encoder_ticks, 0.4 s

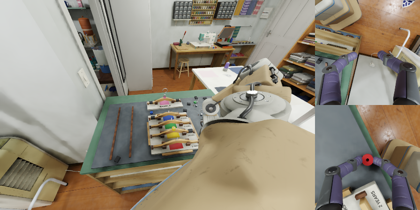R joints 68 92 -128 124 -55 -27 6, 22 -493 28, -29 -10 -95, -34 94 0, 18, tips 0 -17 145, 0 17 146. L joints 111 33 -110 108 -77 14 50, 374 249 228, -1 0 -100, 39 92 0, 41, tips 0 29 146, 0 -29 146. Torso joints 636. Base. Head -48 43. Camera 70 -64 651, 49 -55 -68, -75 -67 0
2821,3095,597,3454,1424,1738,2116,18,0,-17,145,0,17,146,3306,2428,799,3280,1172,2202,2620,41,0,29,146,0,-29,146,636,0,0,2048,1499,2536

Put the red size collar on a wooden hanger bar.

2784,3242,649,3533,1510,1702,1995,3,0,-12,143,0,9,143,3306,2430,799,3284,1171,2202,2622,41,0,29,146,0,-29,146,636,0,0,2048,1500,2536
